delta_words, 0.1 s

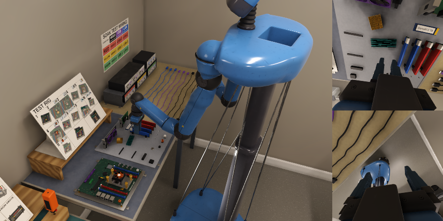R 324 1082 1772, 0 100 0, 77 0 64, 94. L -116 1100 1337, 0 100 -1, 33 1 94, 22. Base. Camera 1178, 3 58 82, 100 -5 0

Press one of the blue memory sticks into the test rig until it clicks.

R right 0 L right 5 down 4 away 34 tipaway 0 B500500500
